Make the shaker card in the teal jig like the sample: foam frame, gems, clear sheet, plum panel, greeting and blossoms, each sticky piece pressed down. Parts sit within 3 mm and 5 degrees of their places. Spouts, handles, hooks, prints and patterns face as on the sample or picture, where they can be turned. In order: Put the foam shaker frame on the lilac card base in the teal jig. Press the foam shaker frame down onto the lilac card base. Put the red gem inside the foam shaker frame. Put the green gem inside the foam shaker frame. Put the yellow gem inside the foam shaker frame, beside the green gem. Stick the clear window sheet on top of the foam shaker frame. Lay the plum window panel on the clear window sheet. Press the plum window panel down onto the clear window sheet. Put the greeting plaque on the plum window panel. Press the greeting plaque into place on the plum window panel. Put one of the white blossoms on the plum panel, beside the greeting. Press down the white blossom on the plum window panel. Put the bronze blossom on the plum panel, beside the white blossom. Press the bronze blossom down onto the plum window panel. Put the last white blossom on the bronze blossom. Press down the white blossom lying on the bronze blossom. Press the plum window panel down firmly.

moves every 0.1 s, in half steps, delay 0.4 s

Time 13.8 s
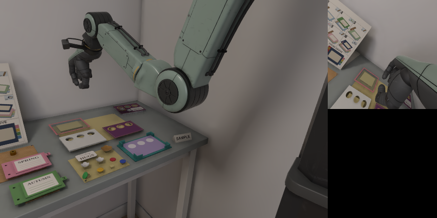C522 R429564452499600502436497577009t522536628i524577630m508552590r487549580e513536377

R492500491500498500500
R494500492
R495500493500498500500
R497500495
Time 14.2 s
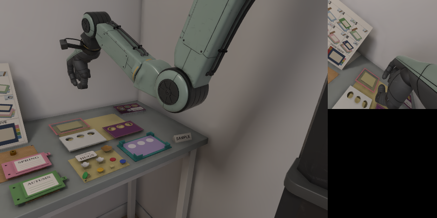C522 R428564451499600502435497576009t522536628i524577630m508552590r487549580e513536377

hold
hold
hold
hold
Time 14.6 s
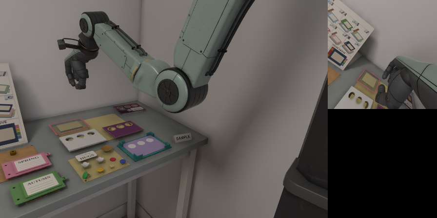C522 R426564450499600502435497576009t522536628i524577630m508552590r487549580e513536377

hold
hold
hold
hold
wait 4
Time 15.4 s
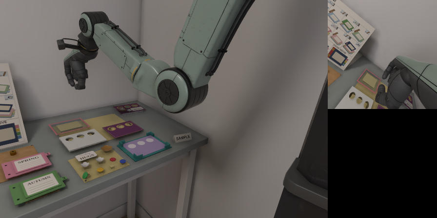C522 R426564449499600502435497576009t522536628i524577630m508552590r487549580e513536377

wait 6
R498500499
R497500495 B500500497
R495500493500498500500 B500500494
R494500492 B500500490
R490500490500498500500 B500500487
R489500486500496500500 B500500484
R482500480500494500500 B500500482
R478500477500494500500 B499500478
